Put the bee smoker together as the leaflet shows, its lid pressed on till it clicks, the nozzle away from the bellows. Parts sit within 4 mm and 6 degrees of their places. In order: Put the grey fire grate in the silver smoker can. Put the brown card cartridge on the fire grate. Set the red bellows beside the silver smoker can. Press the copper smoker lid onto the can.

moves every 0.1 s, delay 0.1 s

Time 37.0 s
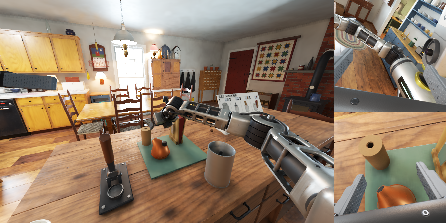C519 R484574401463569562586500551078e567544327 L455502285600507498500468405110e393560250

R464504527503497501500
R473503521502498501500
R485502512
R496501505
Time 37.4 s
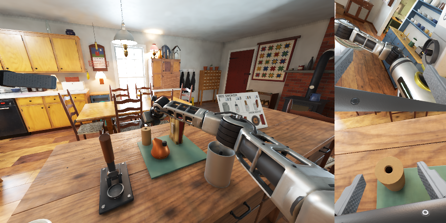C519 R470575411459568561583500555081e548545329 L455502285600507498500468405110e393560250

hold
hold
hold
hold
R497510503
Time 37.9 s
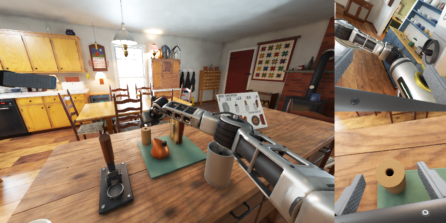C519 R470576411459567562583500555081e546545329 L455502285600507498500468405110e393560250

R494520505
R491528507
R490530508501499500500
R492525508
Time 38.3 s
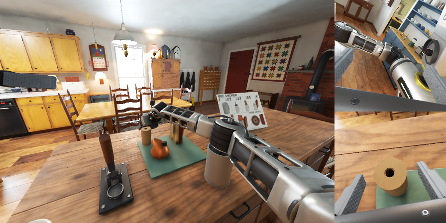C519 R468583413459567562583500555081e542548329 L455502285600507498500468405110e393560250

R495516507
R498507504
hold
R500500500
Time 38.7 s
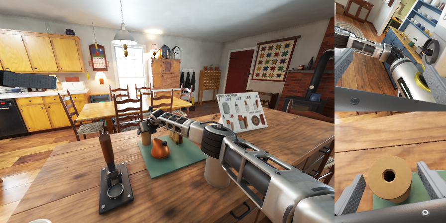C519 R465591416459567562583499556081e536552328 L455502285600507498500468405110e393560250

hold
R500500500500500500462
hold
hold
hold
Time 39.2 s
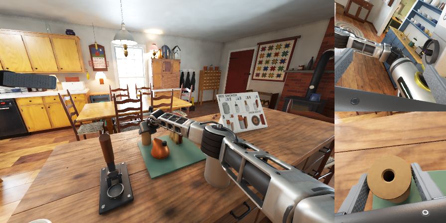C519 R465591416459567562583499556057e536552328 L455502285600507498500468405110e393560250

hold
hold
R499487498
R498472494
R498460488
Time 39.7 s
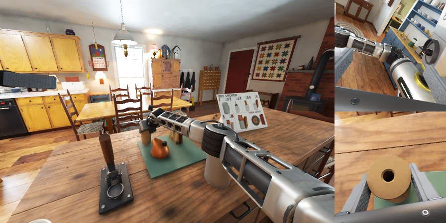C519 R465587415459566562583499556056e536551328 L455502285600507498500468405110e393560249

R498455482
R498452478500501500500
R499453476
R503458471
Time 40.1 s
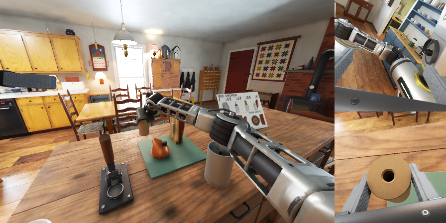C519 R464567407459566563584499555056e542543329 L455502285600507498500468405110e393560250

R509463465
R515472460
R520482457499500500500
R524492455e539495494
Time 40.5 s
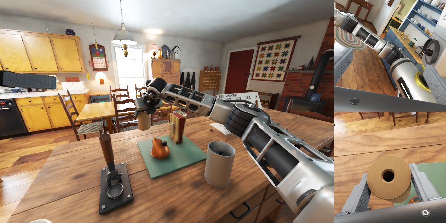C519 R469553392459566563584499555056e553536329 L455502285600507498500468405110e393560250

R527499455e539496492
R529507456
R530515459499501499500
R529523463
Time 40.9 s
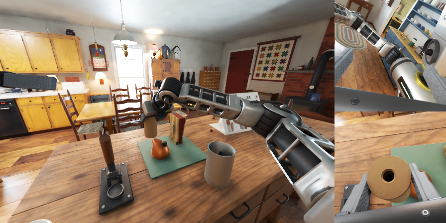C519 R481554373459566563584499555056e570535326 L455503285600507498500468405110e393560250

R528530466
R528536472
R527541477
R525544480
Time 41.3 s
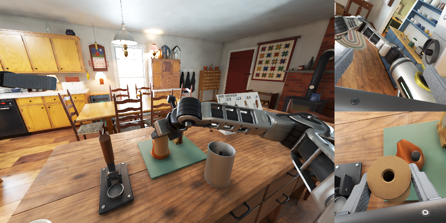C519 R493567360460566563584499554056e584541320 L455503285600507498500468405110e393560250

R524544482
R522543483
R520540485500501500500
R514532490
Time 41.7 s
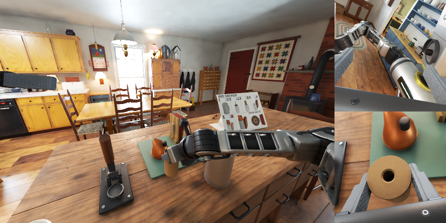C519 R503585352460567563584499554056e596547312 L455503285600507498500468405110e393560250

R508523495
R503512498
R501504499
hold
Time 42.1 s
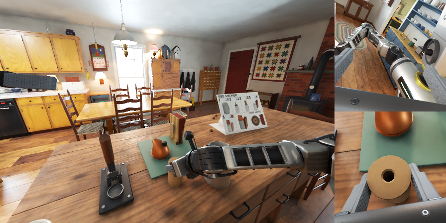C519 R506593350460566564585499553056e599549309 L455503285600507498500468405110e393560250

hold
R500500500500500500510
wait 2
R500500500
R500500500497500498500
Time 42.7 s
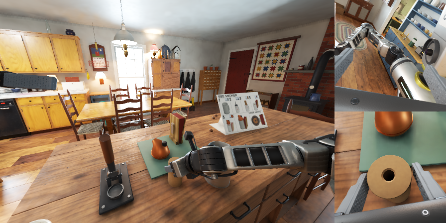C519 R506593350461566564585499553066e599549309 L455503285600507498500468405110e393560250

R501500500492500495500e495493506
R501499500489500493500
R500499499486500492503
R500499498485500491504
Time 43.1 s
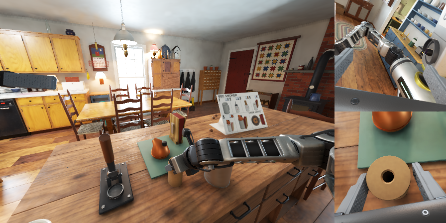C519 R506593350465574557585499553066e597547311 L455502285600507498500468405110e393560250

R501498498485500491500
R501498499485500491500
R501498498485500490500
R501497498485500490500
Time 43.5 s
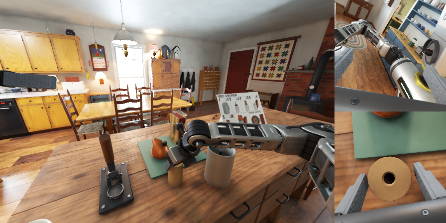C519 R507592349476589538585500553070e591545316 L455502285600507498500468405110e393560250

R501497498485500491500
R501497498485500491503
R501497498487500492500
R501498498491500495500
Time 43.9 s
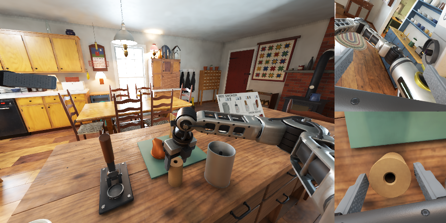C519 R507591348489598517584500554072e583543321 L455502285600507498500468405110e393560250

R501499499
R501500500499500499500
hold
hold
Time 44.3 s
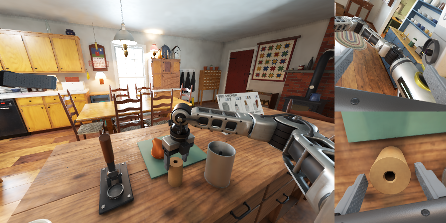C519 R507591348494599509584500554073e579543322 L455502285600507498500468405110e393560250

hold
R500500500
hold
hold
R500500500500500500469
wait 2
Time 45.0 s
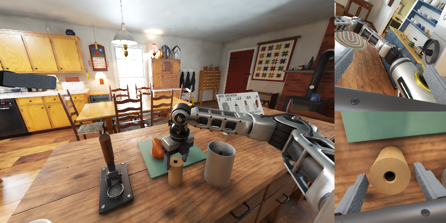C519 R507591348494599509584500554057e579543322 L455502285600507498500468405110e393560250

hold
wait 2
R502488500
R504474501e501488499
R509462501e505484497
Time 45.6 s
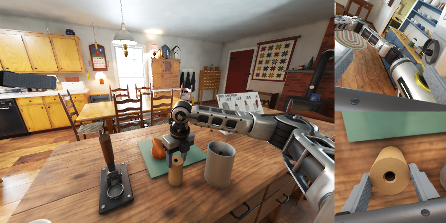C519 R508587348494599509584500554056e580542322 L455502285600507498500468405110e393560249

R515455501e508484495
R518452502e507485495
R518452502500501500500e506485495
R518452502e505484495
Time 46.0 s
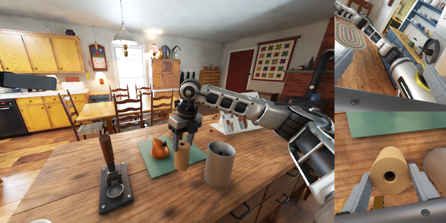C519 R514568349494599509585500553056e582536321 L455503285600507498500468405110e393561249

R521453502e504480494
R527458503e510478489
R534465503e517479484
R542480504e523491482
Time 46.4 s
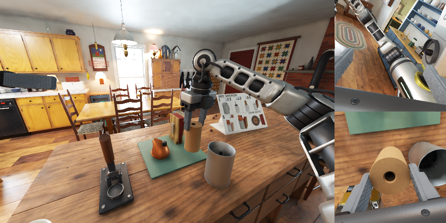C519 R525549350494599509585500553056e585527317 L455502285600507498500468405110e393560250

R547494505e527504481
R549504505
R546507505
R534511503
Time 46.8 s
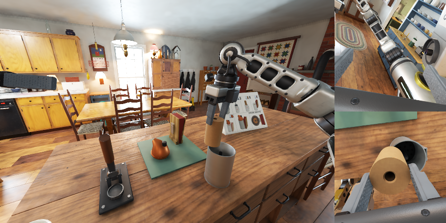C519 R544547352494599509585501553056e596527309 L455503285600507498500468405110e393560249

R520513502
R508509501
R502503500
hold
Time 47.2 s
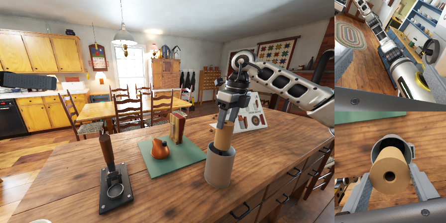C519 R552551352494599509585500553056e602532305 L455503285600507498500468405110e393560249

hold
R500508501500501499500
R500516501
R500520501
R500520500
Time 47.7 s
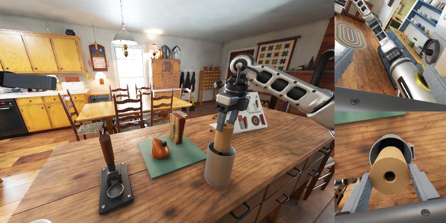C519 R552554353495599509585499552056e603533305 L455503285600507498500468405110e393560250

R500523500
R500528500
R500533500
R500535500
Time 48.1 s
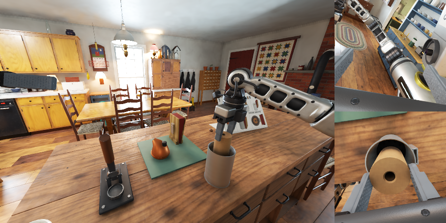C519 R552565353495599509585499552056e605536303 L455503285600507498500468405110e393560250

R500533500
R500530500
R500523500
R500517500
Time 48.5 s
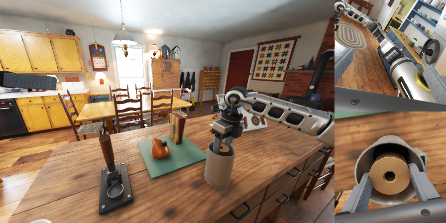C519 R552579353495599509585499552056e607540300 L455503285600507498500468405110e393560250

R500509500
hold
hold
R500501500499500500500
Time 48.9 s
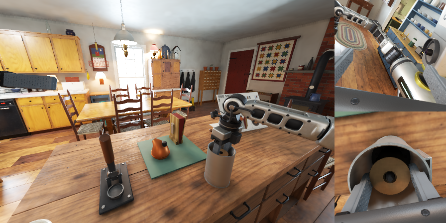C519 R552583353495599509585499552056e607540300 L455503285600507498500468405110e393560250

hold
hold
R500501500500500500510
R500501500500500500504
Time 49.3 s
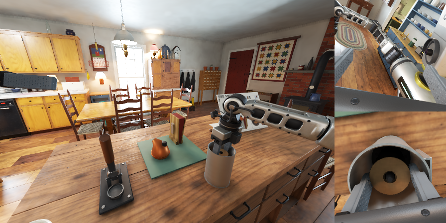C519 R552583353495599509585499552059e607540300 L455503285600507498500468405110e393560250

hold
R500501500499500500500
hold
hold
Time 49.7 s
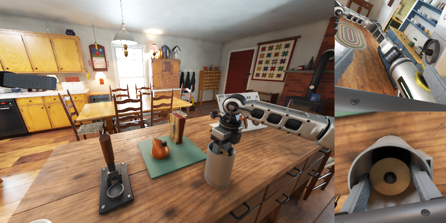C519 R552584353495600509585499552060e607540300 L455503285600507498500468405110e393560250

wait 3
R501487500
R500473501
R499463502501500500500
R496462506502500501505
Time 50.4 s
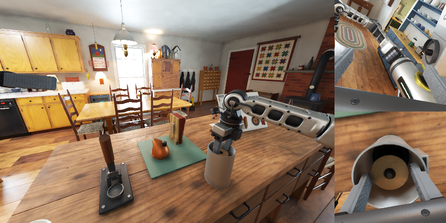C519 R552578353495600509585500552060e607540300 L455503285600507498500468405110e393560250

R489471521506501504500e490488510
R481482537510502506504
R477489546513502507500
R475494549515502508504
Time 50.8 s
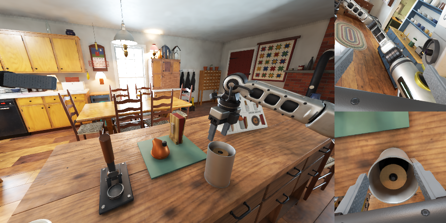C519 R548565362490598517586500551069e602535305 L455502285600507498500468405110e393560250

R475496549515502508500
R475495549515502508504
R475495550516502508500
R475495550516503508500
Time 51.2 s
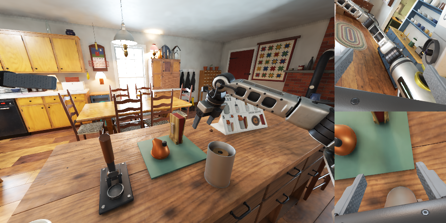C519 R537563382480591537588500548077e595533312 L455502285600507498500468405110e393560250

R475494549516503508500e481499514
R475494549516502508500e479498514
R476494549516502508500e477499514
R477494547515502508503e476503514
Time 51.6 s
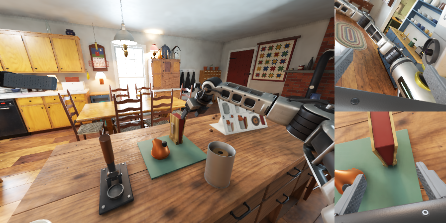C519 R526560403472577557589499545077e587533318 L455503285600507498500468405110e393560250

R480495539513502506500
R485497530510501504500
R492499516506501503500
R498500505
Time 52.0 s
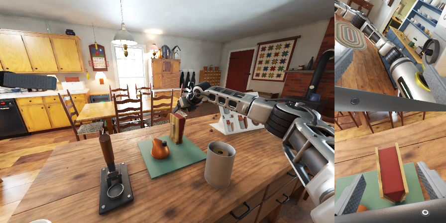C519 R518558420467563570590500543080e577534323 L455503285600507498500468405110e393560250

hold
R500500500
hold
hold
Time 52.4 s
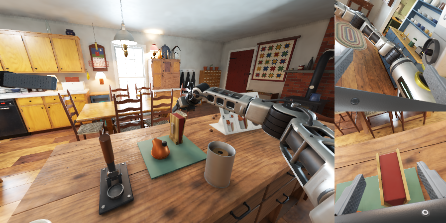C519 R517558421467561572591500542080e576534323 L455503285600507498500468405110e393560250

hold
R498511503
R496522505500499500500
R494528507
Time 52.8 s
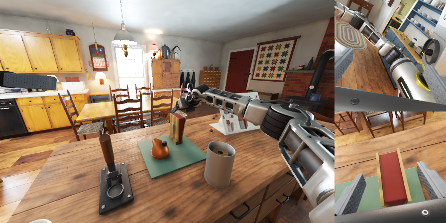C519 R516561422467561572591500542080e576535324 L455502285600507498500468405110e393560250

R494528508
R495523507
R497517506
R499508503
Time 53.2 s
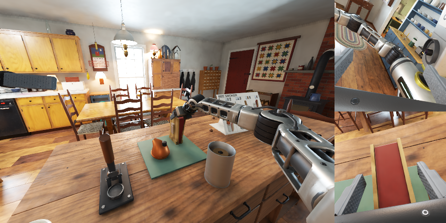C519 R514571425466561571590500543080e572539325 L455503285600507498500468405110e393560249

hold
R500500500
hold
R500500500500500500460
R500500500500500500460
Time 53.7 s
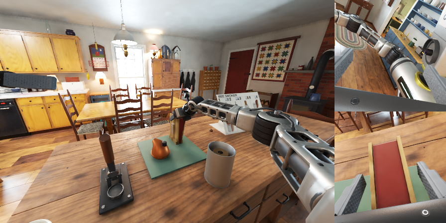C519 R514573426466561571590500543080e571540326 L455503285600507498500468405110e393560250

R500500500500500500476
R500500500
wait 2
R500486500
R502472499
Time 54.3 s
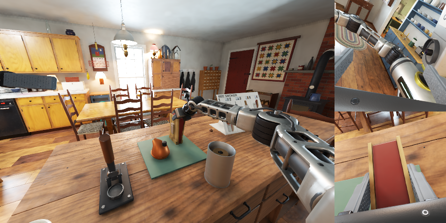C519 R514573426466561571590500543051e571540326 L455503285600507498500468405110e393560250

R509463496
R520466491
R534477485
R545490480
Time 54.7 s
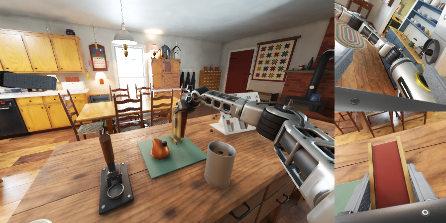C519 R518560424466562571590500543051e575536324 L455503285600507498500468405110e393560250

R549497477500499500500
R548498474
R545498470
R544498467
